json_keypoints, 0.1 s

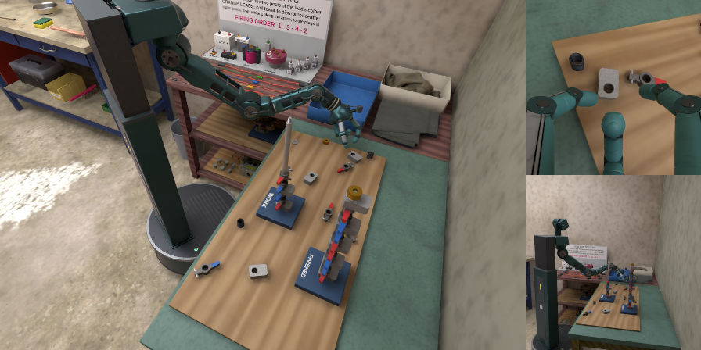R 560 -459 64, -9 -66 -74, -95 28 -13, 49, tips 0 -31 147, 40 23 153, 19 -11 99. Base. Camera -241 -1007 842, 39 56 -73, 83 -56 2
{"arm": {"points": [570.7, -379.5, 153.2, 592.7, -468.8, 68.6, 526.7, -449.2, 59.3], "thumb": [0.0, -31.4, 146.7], "index": [40.1, 23.1, 152.7], "middle": [18.5, -10.7, 98.8]}, "base": [0.0, 0.0, 0.000]}

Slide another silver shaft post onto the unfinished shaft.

{"arm": {"points": [572.2, -385.2, 148.6, 593.9, -474.4, 64.0, 528.3, -454.9, 54.7], "thumb": [0.0, -30.4, 145.7], "index": [40.4, 23.2, 152.7], "middle": [18.6, -10.3, 98.8]}}
